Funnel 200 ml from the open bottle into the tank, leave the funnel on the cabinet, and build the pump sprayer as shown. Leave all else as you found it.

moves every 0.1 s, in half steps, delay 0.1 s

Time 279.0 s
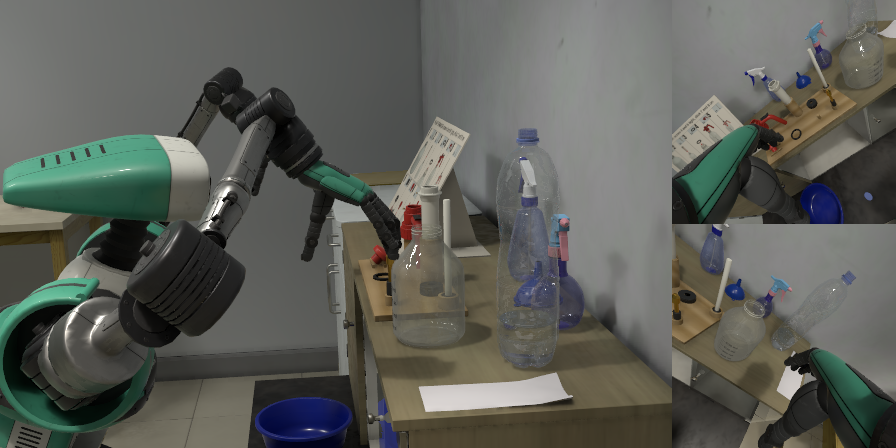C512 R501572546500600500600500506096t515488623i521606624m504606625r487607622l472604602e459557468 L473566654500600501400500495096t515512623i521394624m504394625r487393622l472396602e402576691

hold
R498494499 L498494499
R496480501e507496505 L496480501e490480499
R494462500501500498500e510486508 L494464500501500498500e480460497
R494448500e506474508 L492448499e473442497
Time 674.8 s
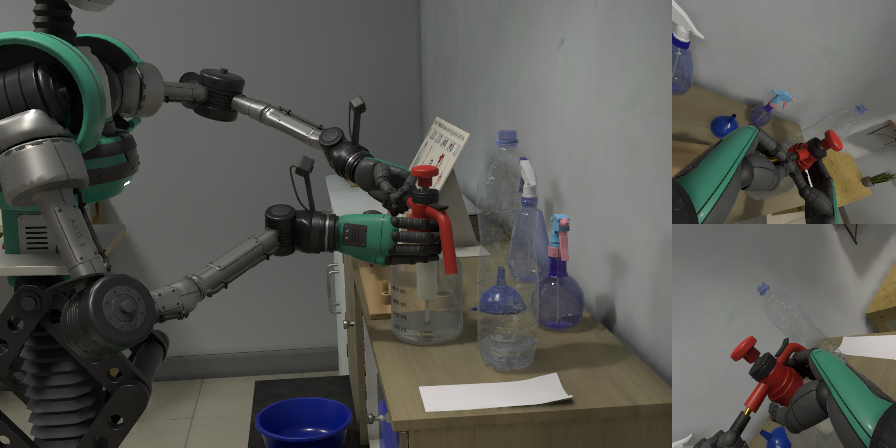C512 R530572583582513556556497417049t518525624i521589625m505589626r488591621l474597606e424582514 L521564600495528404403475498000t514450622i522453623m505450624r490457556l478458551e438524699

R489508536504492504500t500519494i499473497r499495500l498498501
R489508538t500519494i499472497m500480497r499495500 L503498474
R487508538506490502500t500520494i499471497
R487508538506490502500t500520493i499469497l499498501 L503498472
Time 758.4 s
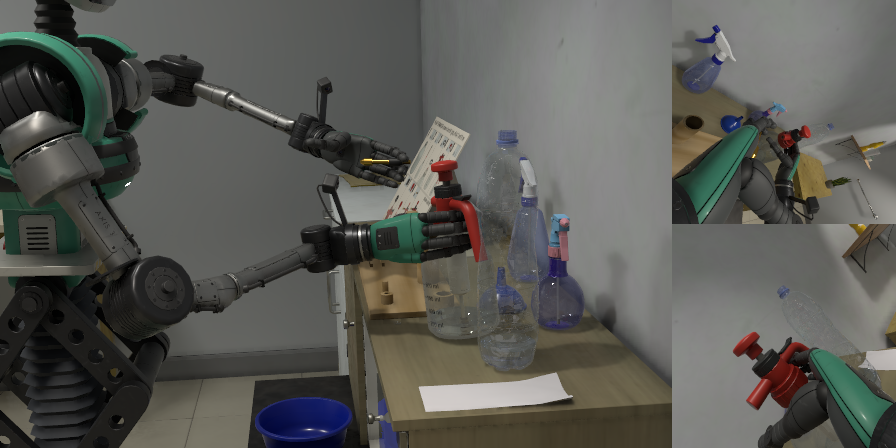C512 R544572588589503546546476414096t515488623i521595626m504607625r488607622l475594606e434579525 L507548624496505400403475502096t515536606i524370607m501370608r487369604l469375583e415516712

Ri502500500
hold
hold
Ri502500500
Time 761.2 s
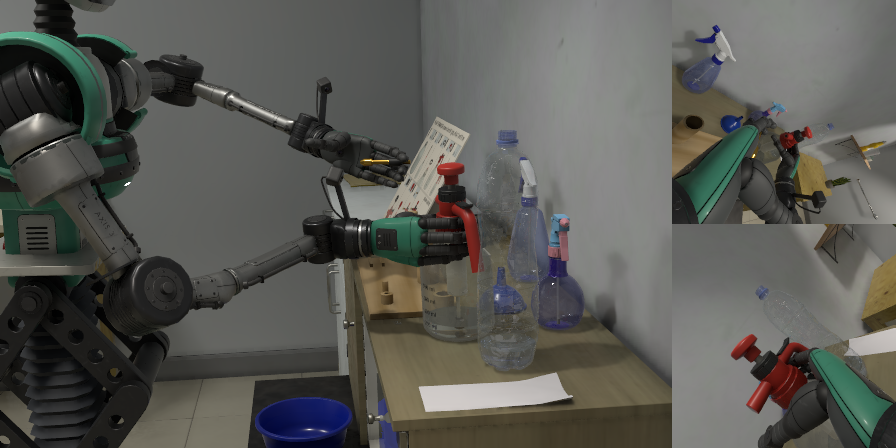C512 R544571585592500540539494408096t515488623i521596626m504607626r488607622l476594605e433580529 L507548624496505400403475502096t515536606i524370607m501369608r487369604l469375583e415516712

Rl496496502 Lm522512504
hold
Ri500505499m500503499
Ri501507499l497495502 Li476494491
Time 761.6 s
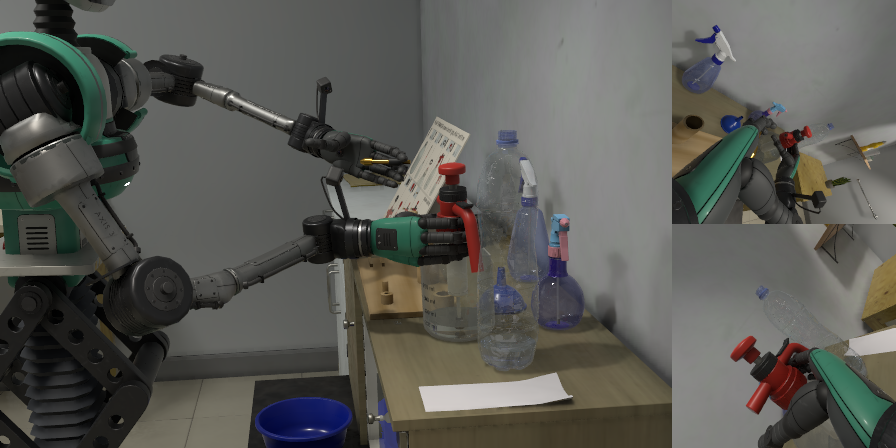C512 R544571585592499540539495408096t515488623i520596626m503606625r488607622l476595606e433580529 L507548624496505400403475502096t515536606i524371607m501369608r487369604l469375583e415516712

Ri501507498
Ri501505498 Li475494491
Rm500504499 Li475495490
Ri501504498
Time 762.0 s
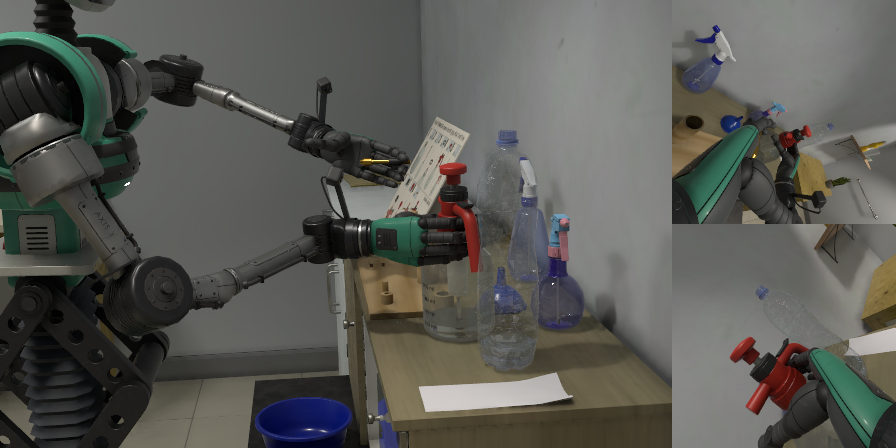C512 R544571585592499540539495408096t515488623i521601626m504605625r488607622l476594606e433580529 L507548624496505400403475502096t515536606i524370607m501369608r487369604l469375583e415516712

Ri501506498
Ri501507497m501505499
Rl498495502
Ri500506497
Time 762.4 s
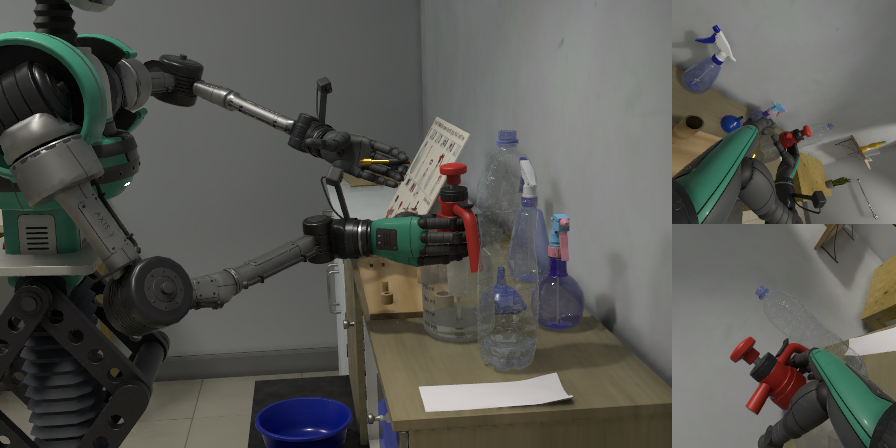C512 R544571585592500540539495408096t515488623i521604625m504606625r488607622l476594606e433580529 L507548624496505400403475502096t515536606i524370607m501369608r487369604l469375583e415516712

hold
Ri500506497 Lm522512503
Rl497495502
Ri500503499
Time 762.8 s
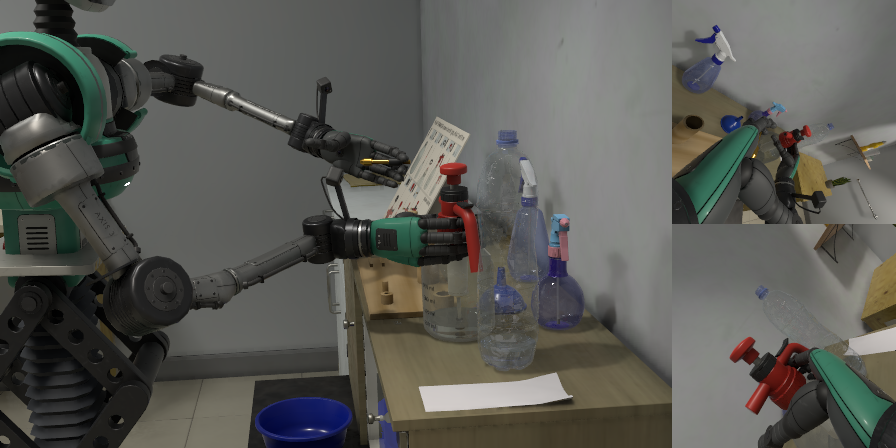C512 R544571585592500540539495408096t515488623i521605624m504606626r488607622l476595606e433580529 L507548624496505400403475502096t515536606i524370607m501370608r487369604l469375583e415516712

Li476496490m522511504
hold
hold
R496500496
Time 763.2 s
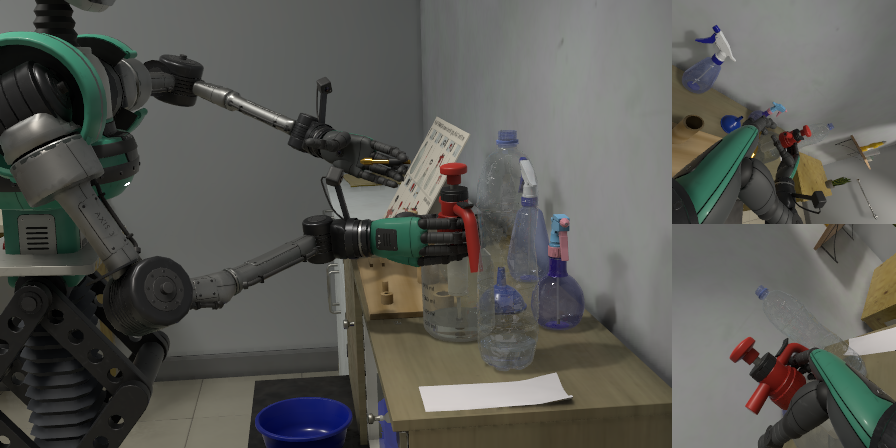C512 R544571585592500540539495408096t515488623i521607624m504606626r488607622l476595606e433580529 L507548624496505400403475502096t515536606i524371607m501370607r487369604l469375583e415516712

R494500490i501500500
R494498488
R494496488 Lm523511505
R488496488i501500500m501505498l497496501 Li476494491
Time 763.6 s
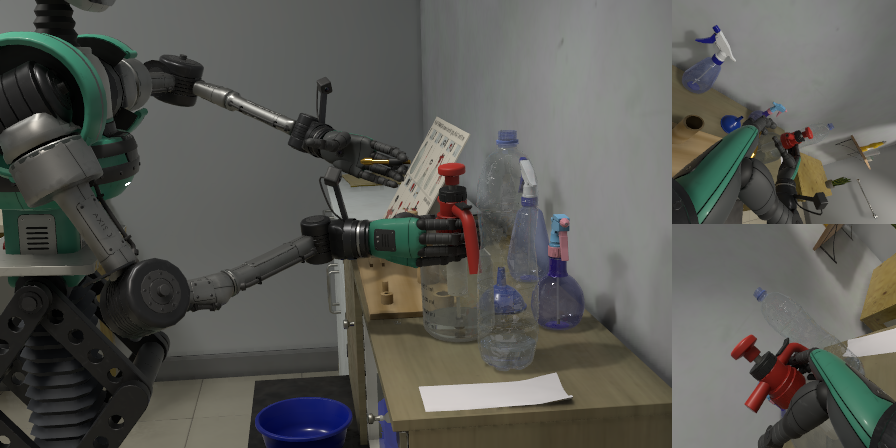C512 R544571584592500539539495408096t515488623i521607624m503606626r488607622l476594606e433580528 L507548624496505400403475502096t515536606i524371607m501370607r487369604l469375583e415516712

R484496487
R480496489i501500500
R478498491
R476498491i501500500l498495502
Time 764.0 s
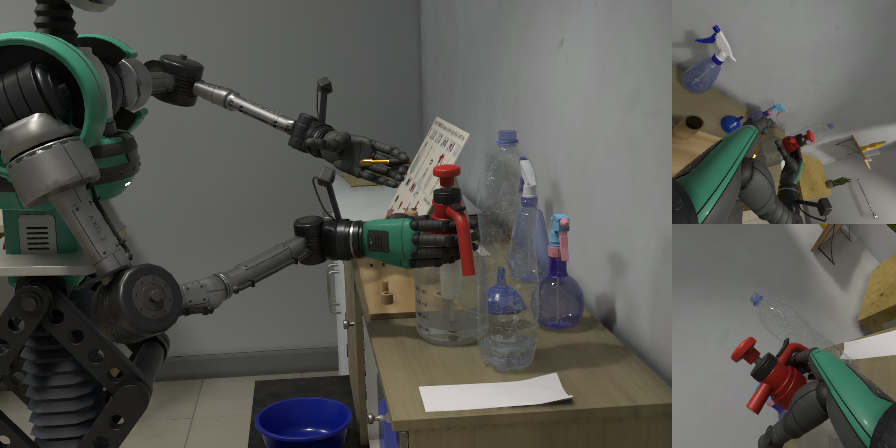C512 R541571581592500539539496408096t515488623i521606624m503606625r488607622l475595605e430581526 L507548624496505400403475502096t515536606i524369607m501369608r487369604l469375583e415516712

R478498491m502505499
R478496491 Li475496491
R478496491e489502482 Li476497491m522513504
R474494491i502500500m502504499
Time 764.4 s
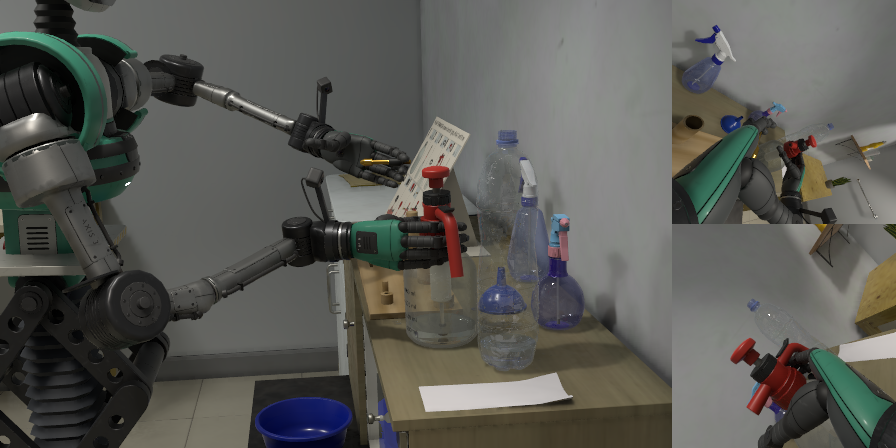C512 R536571579592500539539496408096t515488623i520605624m503607625r488607622l475596605e427583523 L507548624496505400403475502096t515536606i524369607m501369608r487369604l469375583e415516712

R472494491
R468490491
R466488489i502501500
R464488489i502501500m502504499
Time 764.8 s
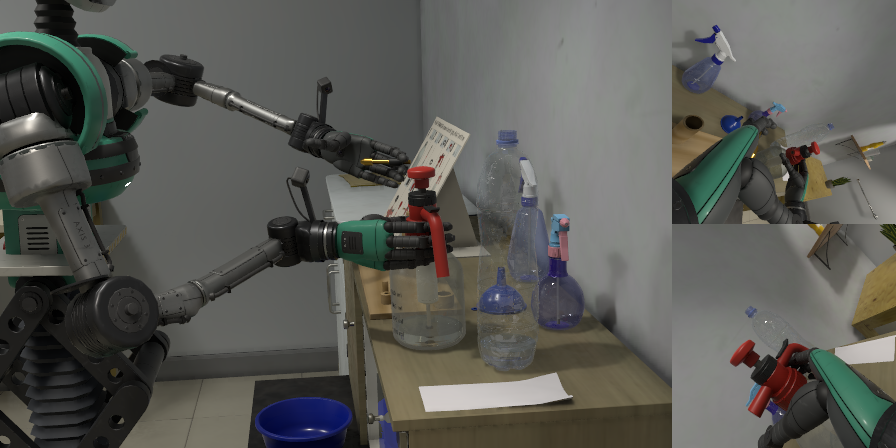C512 R530570577592500539539496408096t515488623i520604625m504606625r488607622l475596605e423583519 L507548624496505400403475502096t515536606i524371607m501370608r487369604l469375583e415516712

R466488491
R466486491i503501499
R470488493 Li476495491
R480492495 Lm522511505
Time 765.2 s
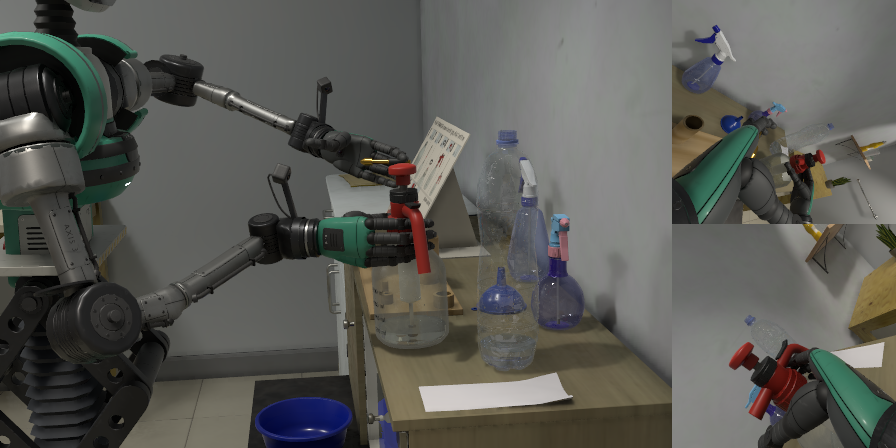C512 R523568575592500539539496408096t515488623i521603625m504606626r488607622l475596605e419584515 L507548624496505400403475502096t515536606i524371607m501370608r487369604l469375583e415516712

Ri502501500m502505498
Ri502500500 Li475495491
Ri502498501
Ri502498501
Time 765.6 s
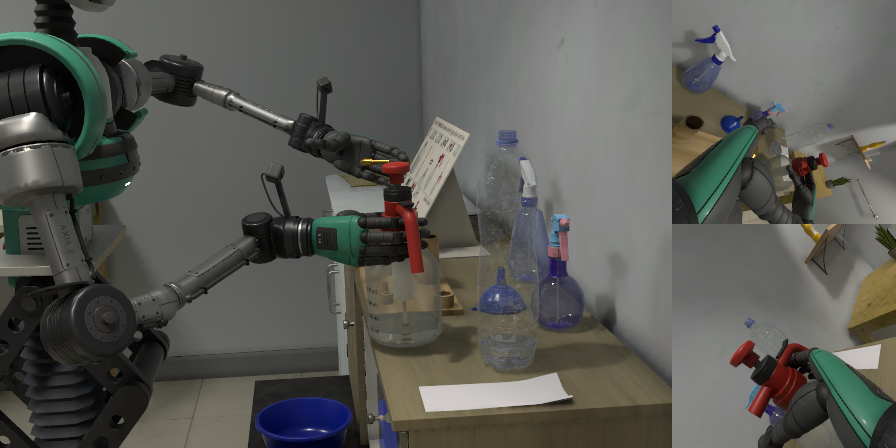C512 R522568574592500539539496408096t515488623i521602625m504606625r488607622l475596605e417584514 L507548624496505400403475502096t515536606i524370607m501369608r487369604l469375583e415516712

Ri502498501
Ri502497501 Lm522512504
Li476496490
Rm501508498
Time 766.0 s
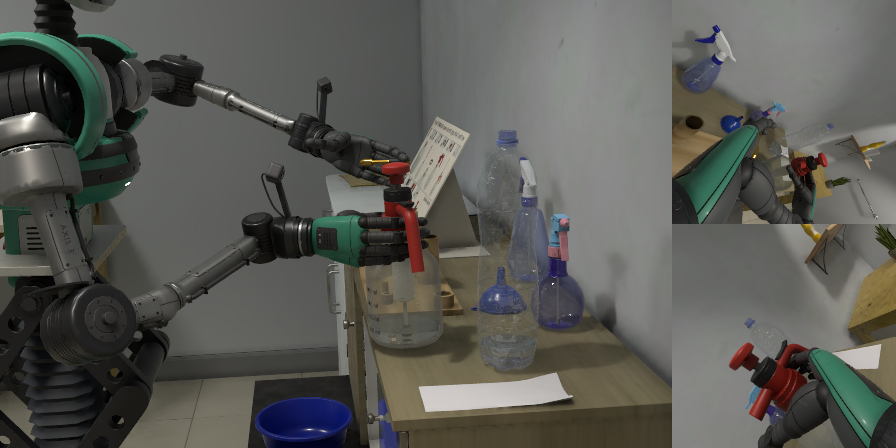C512 R522568574592500539539496408096t515488623i521600626m505604625r488607622l475596605e417584514 L507548624496505400403475502096t515536606i524370607m501369608r487369604l469375583e415516712

Rm500508498
Rl499494502
Ri503498501m500509498
hold
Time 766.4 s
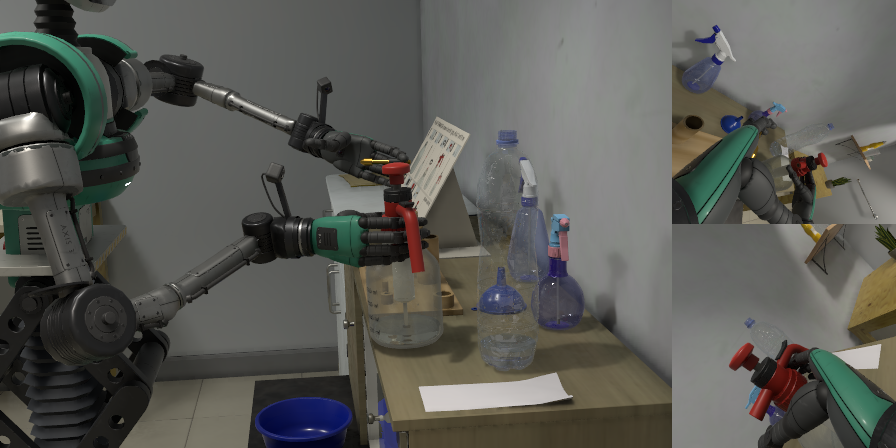C512 R522568574592500539539496408096t515488623i520599626m505605626r488607622l475596605e417584514 L507548624496505400403475502096t515536606i524371607m501370608r487369604l469375583e415516712

Ri503499500
Ri503500499m500509497
Ri503501499m499510497
hold
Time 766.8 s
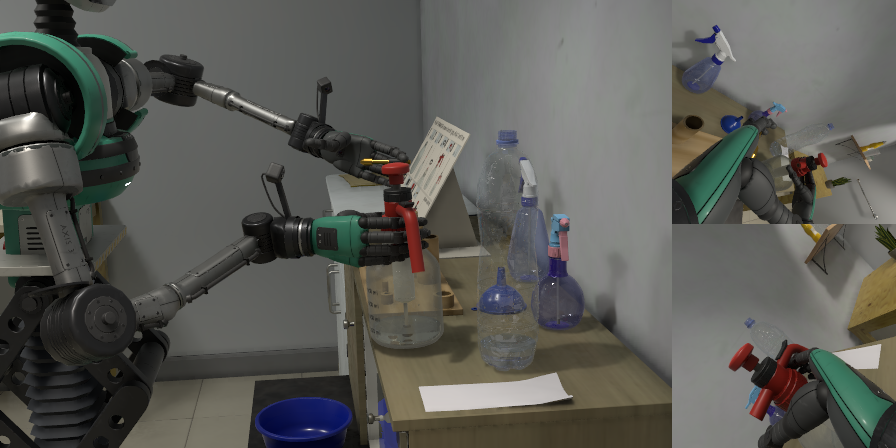C512 R522568574592500539539496408096t515488623i520599625m504606626r488607622l476596605e417584514 L507548624496505400403475502096t515536606i524371607m501370608r487369604l469375583e415516712

hold
Ri503499501m500507498
Ri503498501l498494502
Ri503497501m500506498
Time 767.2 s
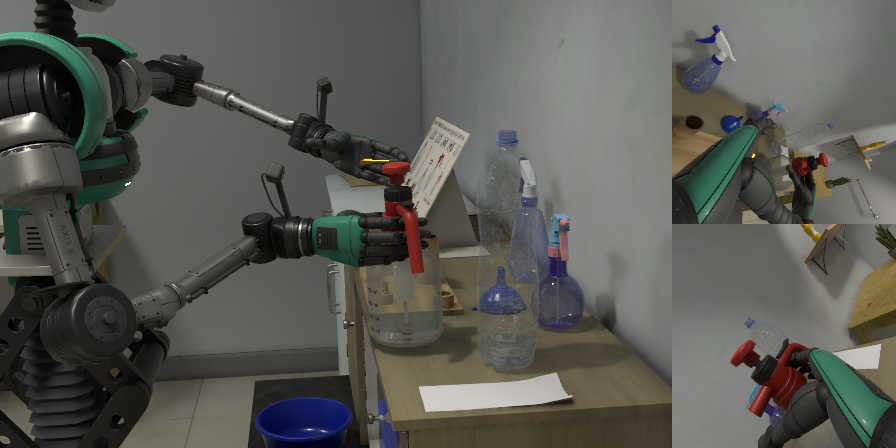C512 R522568574592500539539496408096t515488623i521601625m504608625r488607622l476596605e417584514 L507548624496505400403475502096t515536606i524371607m501370608r487369604l469375583e415516712

Ri503496501 Li476494490m522511503
Ri503496501l497494503
hold
Ri503496501
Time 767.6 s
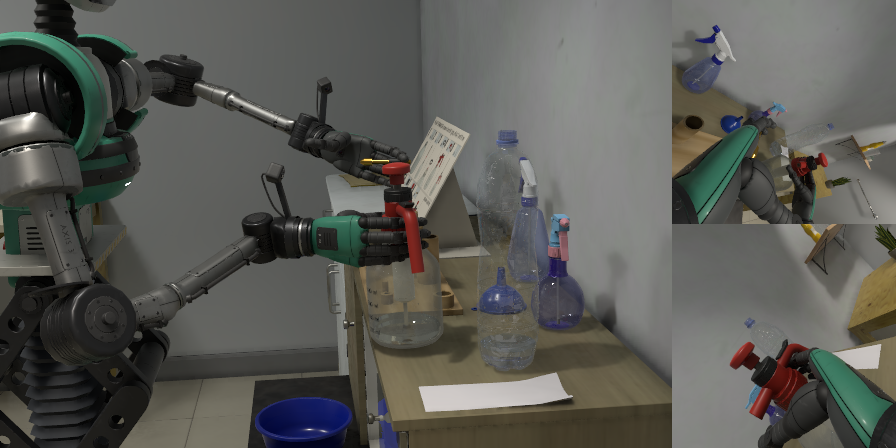C512 R522568574592500539539496408096t515488623i520599626m504606626r488607622l475596605e417584514 L507548624496505400403475502096t515536606i524370607m501370607r487369604l469375583e415516712

Ri504496501
hold
Ri504496501l498494502
hold
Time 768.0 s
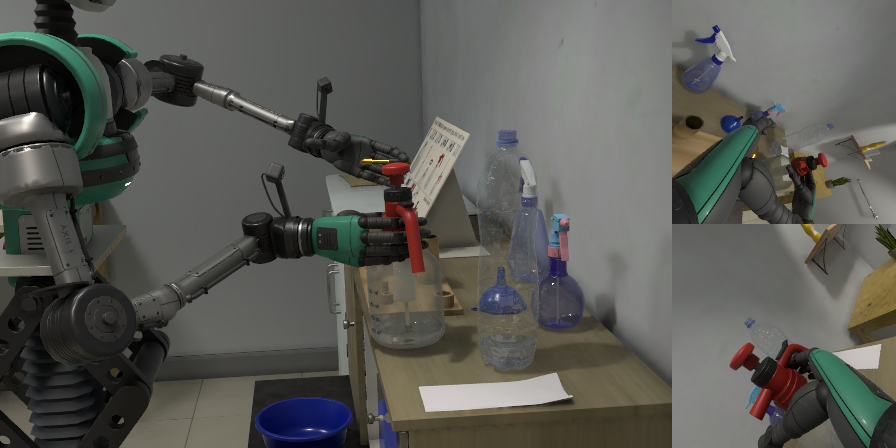C512 R522568574592500539539496408096t515488623i520597626m504606626r488607622l475596606e417584514 L507548624496505400403475502096t515536606i524370607m501370607r487369604l469375583e415516712

Li476496491
Ri504496501 Lm522511505
hold
Ri504496501m499508497l498494502
